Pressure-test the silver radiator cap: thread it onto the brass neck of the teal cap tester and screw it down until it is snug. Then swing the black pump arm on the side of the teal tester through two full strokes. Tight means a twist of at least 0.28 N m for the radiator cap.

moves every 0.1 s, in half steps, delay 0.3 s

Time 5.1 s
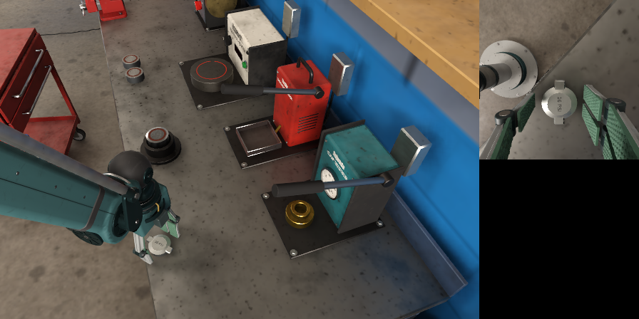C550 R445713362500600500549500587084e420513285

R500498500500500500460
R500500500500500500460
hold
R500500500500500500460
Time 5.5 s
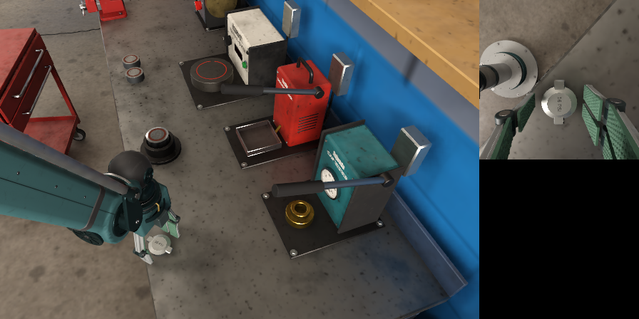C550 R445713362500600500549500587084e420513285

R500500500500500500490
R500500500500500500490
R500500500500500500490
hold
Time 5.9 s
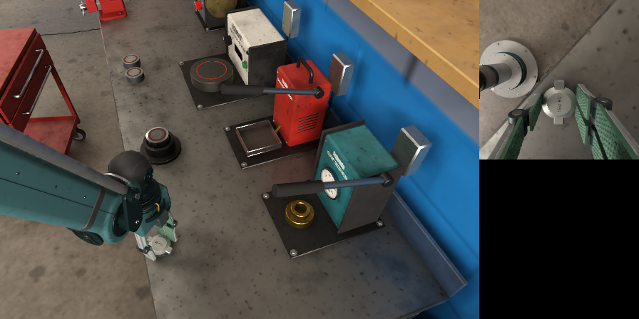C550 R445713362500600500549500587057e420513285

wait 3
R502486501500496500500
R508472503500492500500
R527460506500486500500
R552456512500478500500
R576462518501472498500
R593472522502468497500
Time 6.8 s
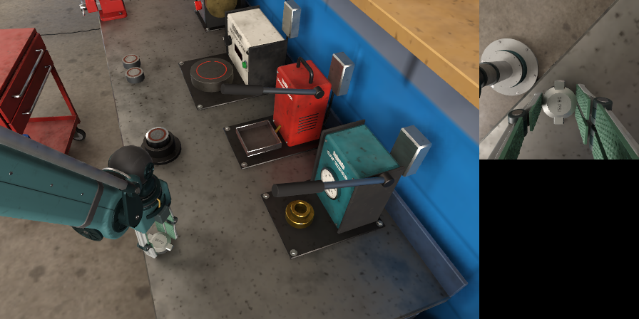C550 R447709363500600500545500589057e419512282

R601476524500466496500
R604478524500466496500
R604478524499466494500
R603476525500466493500
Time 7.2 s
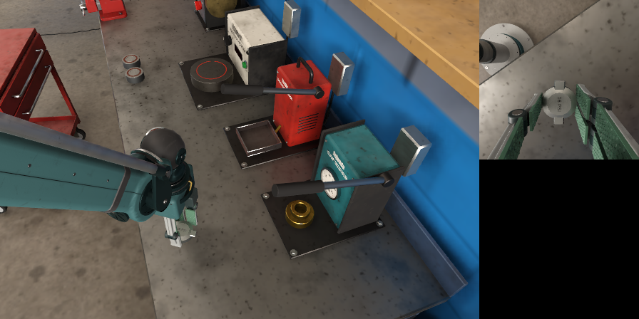C550 R464701367498600500524500597057e420511276

R601476524502466494500
R604478524500466496500
R604480524500466496500
R603484525502466494500
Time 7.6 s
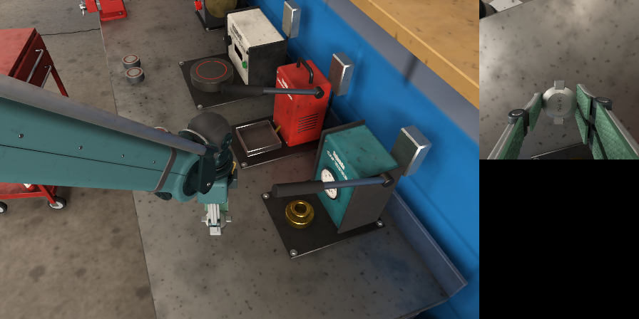C550 R487695372498600500497500600057e427512280

R603492525502466494500
R603502525500466496500
R603510525500468496500
R600512526500470496500
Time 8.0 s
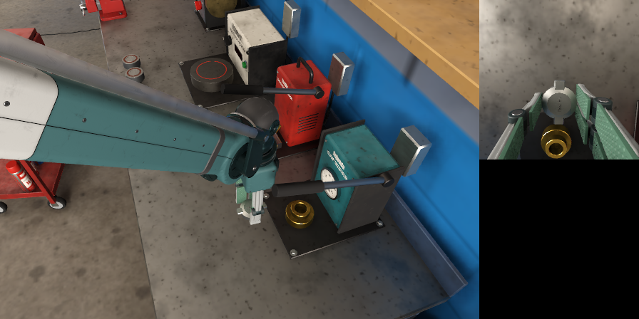C550 R510691377498600500470499596057e435515285

R587516523500478496500
R571520519500486496500
R546516513500492496500
R525512509
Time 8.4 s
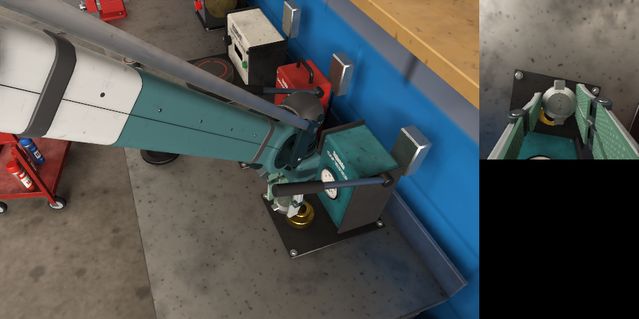C550 R532693382498600500449499586057e448520293

R511506505
hold
R500500500501500498500
hold
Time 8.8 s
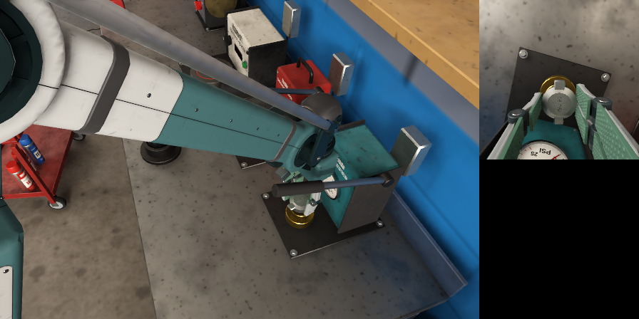C550 R541696385499600500445500583057e455524298

hold
R501506498
R504512498
R504516498
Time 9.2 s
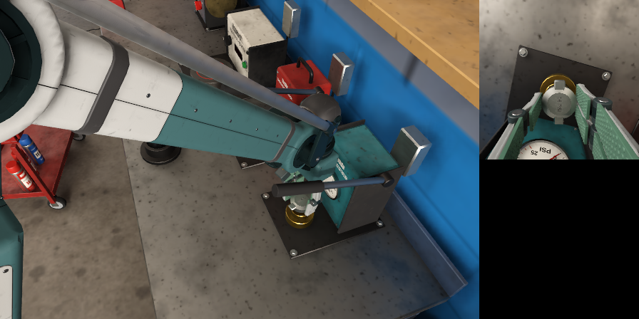C550 R541696385500600500444500583057e455524298

R501516498
R500512500
R500508500500504500500
R500504500500524500500
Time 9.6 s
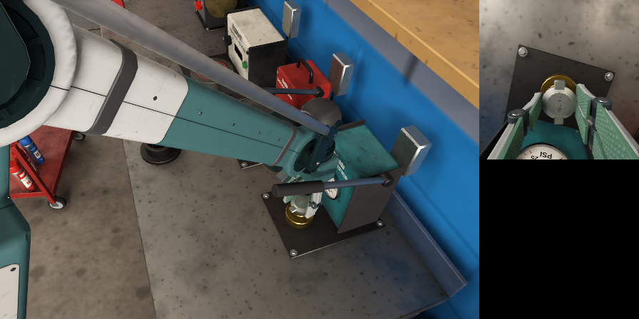C550 R541699384500600500445500583057e456525299

R500504500500546500500
R500504500500568500500
R500504500500584500500
R500504500500590500500
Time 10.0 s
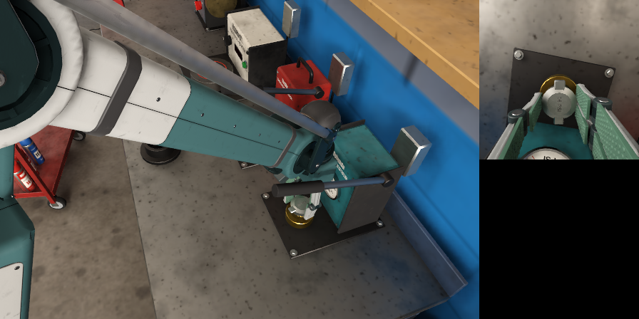C550 R541700384500600500456500590058e457525300

R501504498500590500500
R501504498500590500500
R501504498500592500500
R501502498500588500500
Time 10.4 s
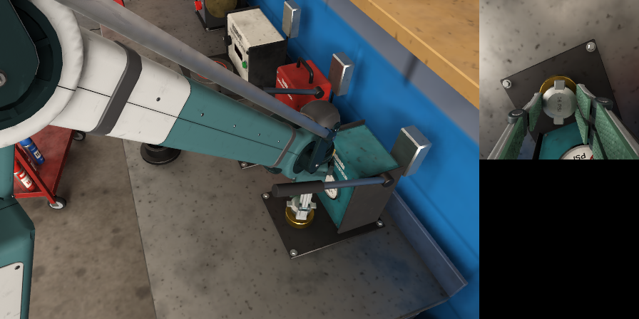C550 R541700384500600500518500598058e457525300

R501502498500572500500
R499502497500556500500
R500502496500540500500
R500502496500526500500
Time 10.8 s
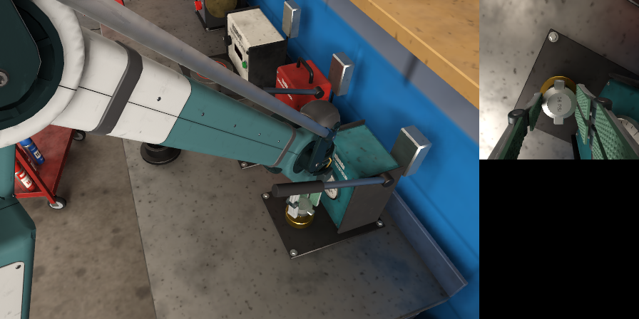C550 R541701385500600500575500566058e457526300

R499502497499518502500
hold
hold
R499502497499510502512
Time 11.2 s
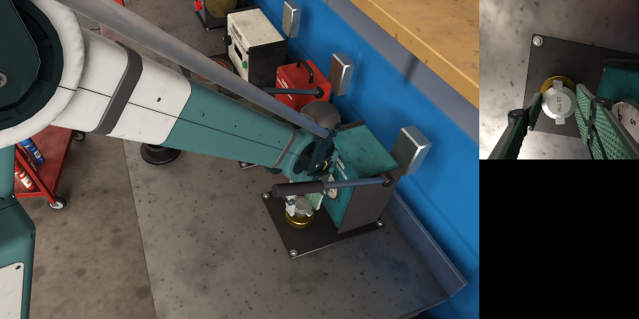C550 R542701385500600501588500547058e457526300

hold
hold
hold
hold
hold
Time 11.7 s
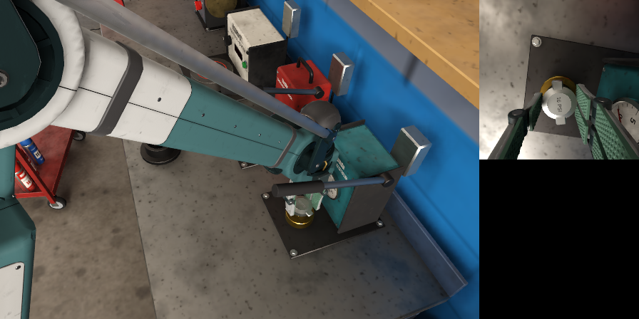C550 R541701385500600501589500546061e457526300

hold
hold
R500490500
R497476498499498497500
R485456493500492496500
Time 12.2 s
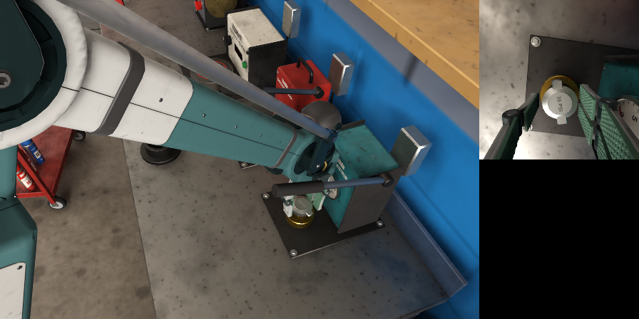C550 R541701384499600500590500543070e458526300

R470442491502486494500
R456434484503478492500
R445432482503472488500
R443432478503468485500
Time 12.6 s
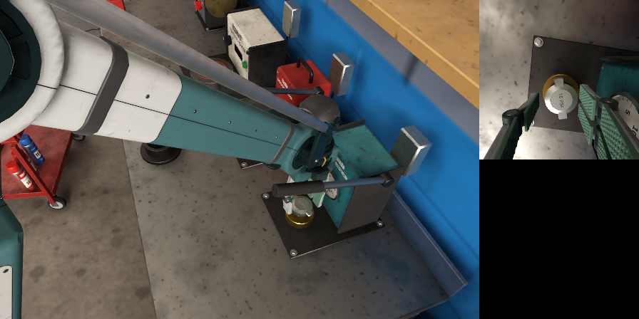C550 R540695384501600500589499546070e454523297

R445432479501468484500
R453434481497468482500
R458434485497468482500
R462434485496468483500
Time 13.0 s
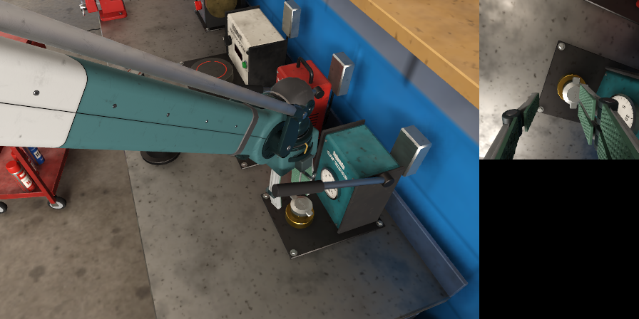C550 R529680380509600503578491562070e437514283

R463432483495468482500
R462434485496470481500
R462434485497470479500
R465434485496468481500
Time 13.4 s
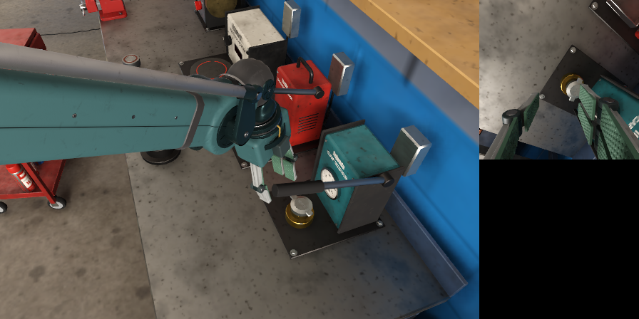C550 R519665376522597504558483580070e420509266

R465434485496468481500
R465434485497468482500
R463432483497468482500
R471438479496470481500
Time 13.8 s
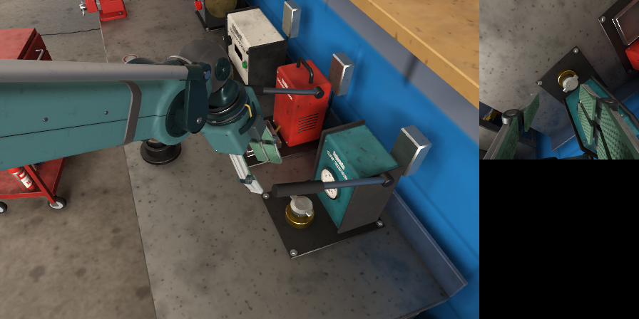C550 R511649373535593507535480592070e406508248

R478446467494470480500
R494454451492470478500
R507464438490472479497
R517474433489472481500
